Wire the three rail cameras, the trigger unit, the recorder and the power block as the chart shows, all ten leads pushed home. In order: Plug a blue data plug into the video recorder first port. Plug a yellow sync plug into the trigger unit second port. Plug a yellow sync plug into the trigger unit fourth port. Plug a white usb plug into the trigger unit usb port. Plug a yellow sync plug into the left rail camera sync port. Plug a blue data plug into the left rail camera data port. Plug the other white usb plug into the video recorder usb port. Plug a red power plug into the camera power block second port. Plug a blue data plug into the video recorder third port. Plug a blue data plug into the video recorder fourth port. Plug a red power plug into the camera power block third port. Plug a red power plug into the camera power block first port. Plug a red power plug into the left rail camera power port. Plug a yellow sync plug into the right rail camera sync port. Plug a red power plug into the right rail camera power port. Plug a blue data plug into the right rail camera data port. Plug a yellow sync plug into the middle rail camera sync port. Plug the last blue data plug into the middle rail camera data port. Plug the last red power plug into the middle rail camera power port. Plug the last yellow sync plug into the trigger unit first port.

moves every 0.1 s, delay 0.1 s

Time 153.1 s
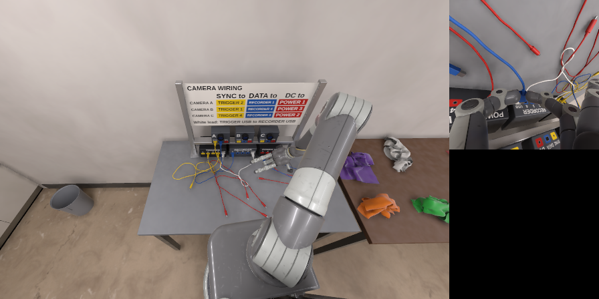C552 R561724400454585526415467458008t500481658i530622660m500513660r470626655e581575342

R482502498501507497500
R490503500501504497500e500498499
R490503500502503497500e500500500
R488502500502503498500e502500498
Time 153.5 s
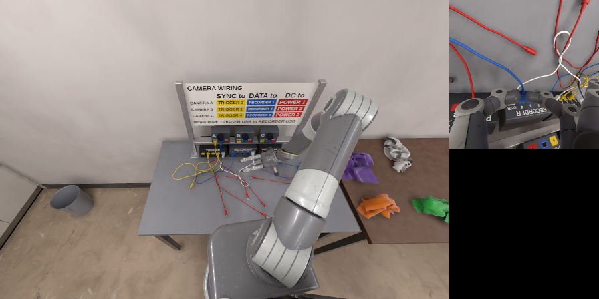C552 R552725400461586532410472468008t500481659i530622660m500513660r470626655e581574341

R490502500501504498500e505501497
R490501500501504497500e506502497
R488502498500504497500
R487503498500504498500e487498507
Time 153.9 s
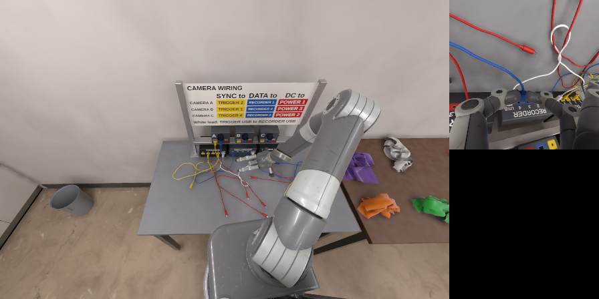C552 R547726400467587536407476473008t500481659i530622660m500513660r470626655e582574340

R488503500501504498500e477496512
R487504503501505496500e461494518
R484506506501506494500e448495521
R481507507501507494500e444498520
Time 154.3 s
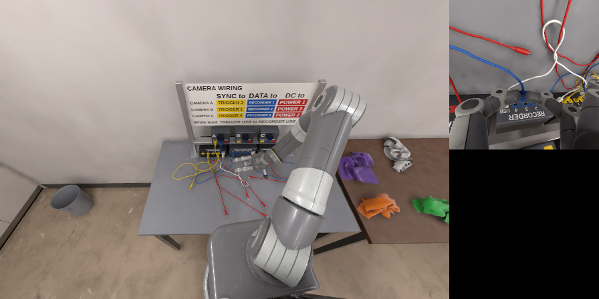C552 R541728401474588539404481479008t500481659i530622660m500513660r470626655e567573348

R481507507502508494500e445500517
R484508511502507494500
R486511517501505495500
R489511520500504497500
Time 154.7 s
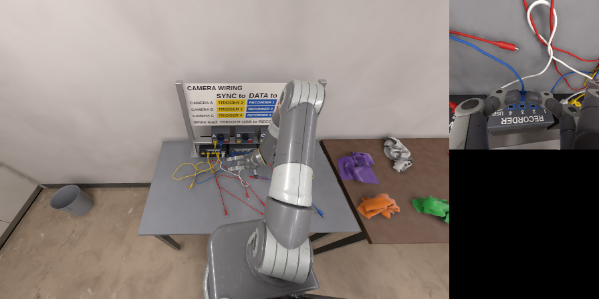C552 R534732405485589543401489489008t500481658i530622660m500513660r470626655e547575354

R494509517
R498505511
hold
hold
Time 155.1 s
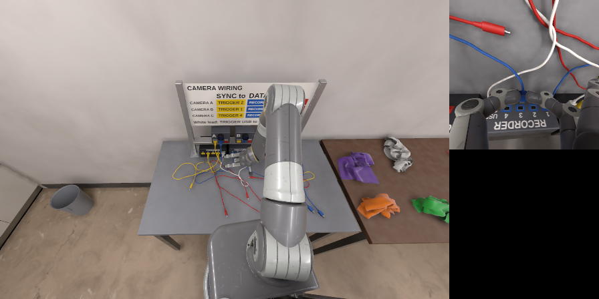C552 R532735412488590543401490492008t500481659i530622660m500513661r470626655e543578356

hold
hold
hold
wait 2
R500500505501501498500
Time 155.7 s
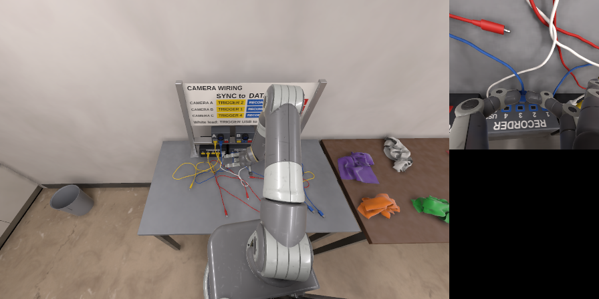C552 R532735411488590543401491492008t500481659i530622660m500513661r470626655e543578356

R500500511503502496500
R499500514503503496500
R499500513502502496500
R500499511502501497500
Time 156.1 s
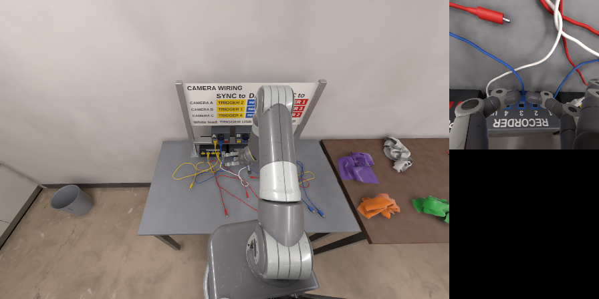C552 R532735416493589546400495494008t500481659i530622660m500513661r470626655e534579357

R500499508
R500500507
R500500506
R500500504
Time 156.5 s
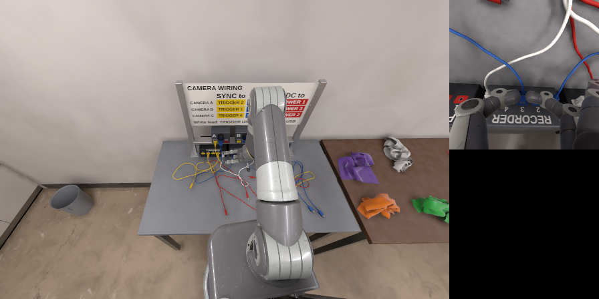C552 R532735420495588547400497495008t500481658i530622660m500513660r470626655e532580358

hold
hold
R500500506500499500500
R500500509500497500500
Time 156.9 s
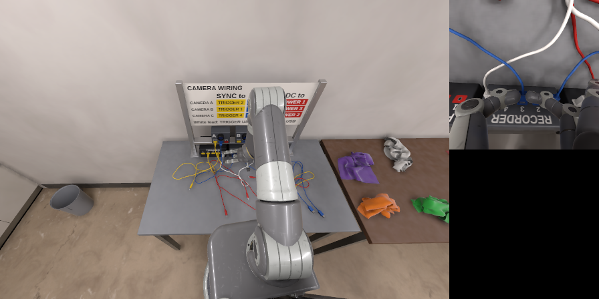C552 R532735420495588547400498495008t500481658i530622660m500513660r470626655e532580358

R500499510500497500500
R500499511500497500500
R500500510
hold
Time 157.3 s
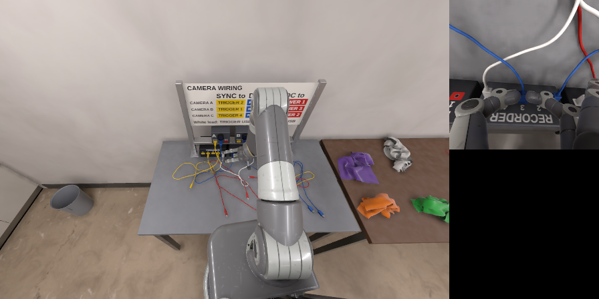C552 R532735423494589546400498491009t500481658i530622660m500513660r470626655e535581358

hold
hold
R500500504t500506497i500502499m500490495
R500500501t500500501i500501500m500499500
R500500500t500498500m500501500
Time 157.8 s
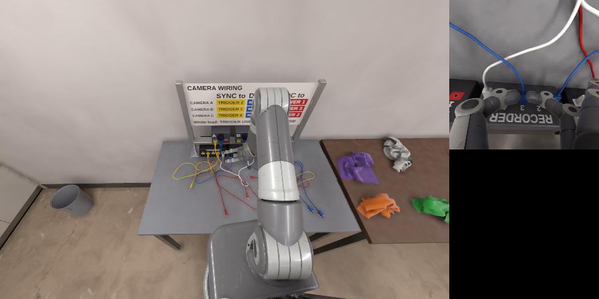C552 R532735422493588546400498490009t500481658i530622659m500513661r470626655e535581358

R500499499t500497500m500503500
R500497493t500495500m500505500
R500494484t500492500m500510500
R501486473i500502498m500510500r500499501
